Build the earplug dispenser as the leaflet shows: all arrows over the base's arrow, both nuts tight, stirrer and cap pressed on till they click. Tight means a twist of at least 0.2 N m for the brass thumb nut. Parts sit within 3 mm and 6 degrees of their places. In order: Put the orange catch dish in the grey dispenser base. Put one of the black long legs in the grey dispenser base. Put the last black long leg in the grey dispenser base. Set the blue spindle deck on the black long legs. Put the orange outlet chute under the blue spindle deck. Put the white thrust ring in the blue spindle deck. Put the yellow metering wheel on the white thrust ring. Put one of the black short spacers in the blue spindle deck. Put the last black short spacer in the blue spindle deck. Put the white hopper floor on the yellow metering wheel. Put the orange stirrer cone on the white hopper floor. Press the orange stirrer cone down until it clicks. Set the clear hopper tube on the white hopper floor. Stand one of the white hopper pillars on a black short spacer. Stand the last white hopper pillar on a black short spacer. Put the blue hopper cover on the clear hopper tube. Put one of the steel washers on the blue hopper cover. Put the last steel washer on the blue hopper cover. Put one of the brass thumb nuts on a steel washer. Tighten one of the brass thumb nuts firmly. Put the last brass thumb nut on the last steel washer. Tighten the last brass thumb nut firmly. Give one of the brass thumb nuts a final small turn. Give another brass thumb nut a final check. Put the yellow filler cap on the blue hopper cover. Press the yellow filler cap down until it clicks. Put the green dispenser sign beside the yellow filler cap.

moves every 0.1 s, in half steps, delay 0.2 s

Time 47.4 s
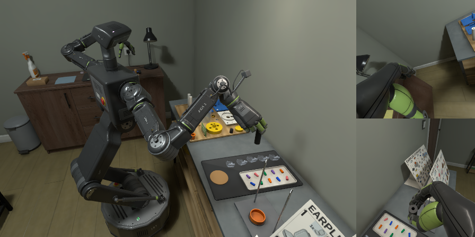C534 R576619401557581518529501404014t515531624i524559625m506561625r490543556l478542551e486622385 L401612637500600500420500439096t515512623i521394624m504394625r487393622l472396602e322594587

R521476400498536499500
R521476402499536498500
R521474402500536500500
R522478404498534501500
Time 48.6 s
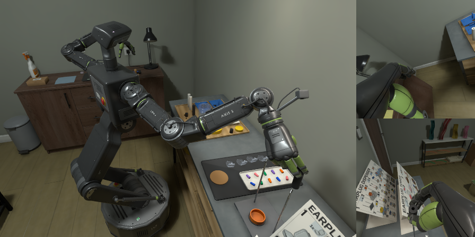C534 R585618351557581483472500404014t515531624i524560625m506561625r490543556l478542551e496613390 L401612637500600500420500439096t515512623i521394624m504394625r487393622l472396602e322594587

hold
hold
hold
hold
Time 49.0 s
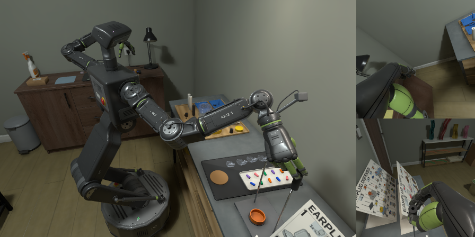C534 R585618351557580483472500404014t516531624i524560626m506561625r490543556l478542551e496614390 L401612637500600500420500439096t515512623i521394624m504394625r487393622l472396602e322594587

R502496506
R500496508
hold
hold
hold
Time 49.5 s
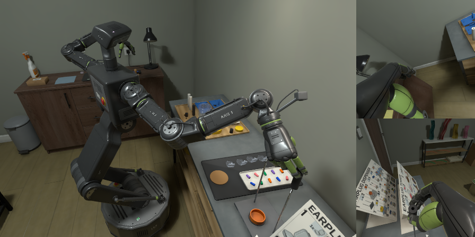C534 R585618352557580483472500404014t516531624i524560626m506561625r490543556l478542551e496614390 L401612637500600500420500439096t515512623i521394624m504394625r487393622l472396602e322594587

R500500500
R502502499503500503500
R502506499506500505500
R501504502505500503500
R500506500504500501500
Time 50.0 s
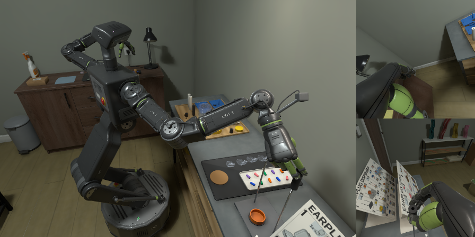C534 R586619352556582485472501404014t516531624i524560626m506561625r490543556l478542551e497613391 L401612637500600500420500439096t515512623i521394624m504394625r487393622l472396602e322594587

R500506500502500501500
R499508502
R499508504
R501508502
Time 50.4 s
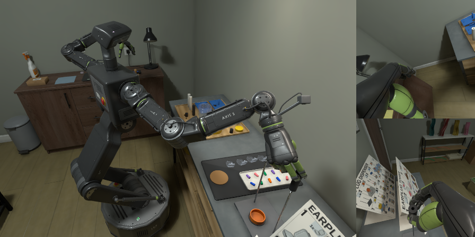C534 R585621352555583486472503404014t516531624i524560626m506561625r490543556l478542551e497613391 L401612637500600500420500439096t515512623i521394624m504394625r487393622l472396602e322594587

R501508502
R501508502
R501508504
R501508502
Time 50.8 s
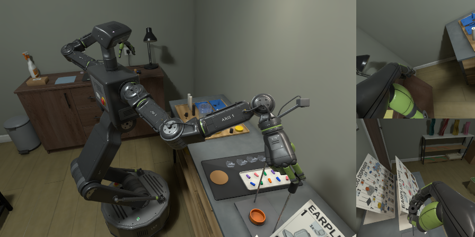C534 R585624352555583486472503404014t516531624i524560626m506561625r490543556l478542551e496614390 L401612637500600500420500439096t515512623i521394624m504394625r487393622l472396602e322594587

R501508502
R499504502
hold
hold
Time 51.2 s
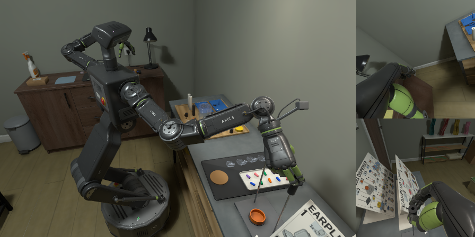C534 R585625352555583486472503404014t516531624i524560626m506560625r490543556l478542551e495614390 L401612637500600500420500439096t515512623i521394624m504394625r487393622l472396602e322594587

R501500502
R503508503e501508504
R503520503
R502534501
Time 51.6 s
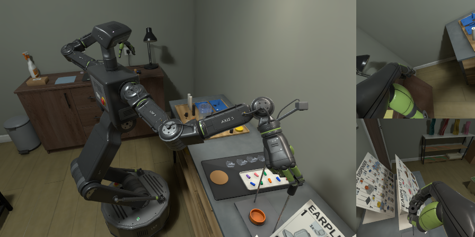C534 R585626352555583486472503404014t516531624i524560626m506561625r490543556l478542551e495615390 L401612637500600500420500439096t515512623i521394624m504394625r487393622l472396602e322594587

R501546502
R499560502i498492497
R499572502
R501580502t501516495i498491497
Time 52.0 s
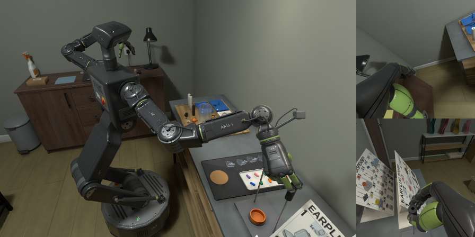C534 R586637352555583486472503404014t516531624i524560625m506560625r490543556l478542551e493617388 L401612637500600500420500439096t515512623i521394624m504394625r487393622l472396602e322594587

R500582500t502518494i498491497m500492497
R500582500t502521493i498490496m499491496
R500582500t503522492i498490496
R500584500
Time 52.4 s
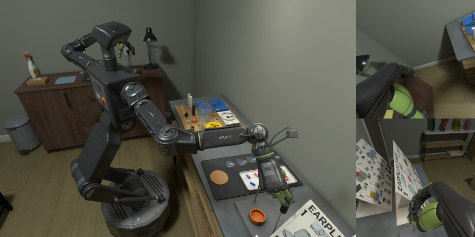C534 R586655352555583486472503404014t515531624i523559625m506560625r490543556l478542551e490618387 L401612637500600500420500439096t515512623i521394624m504394625r487393622l472396602e322594587

R499582502e507506504
R499578502
R501572502
R500558500
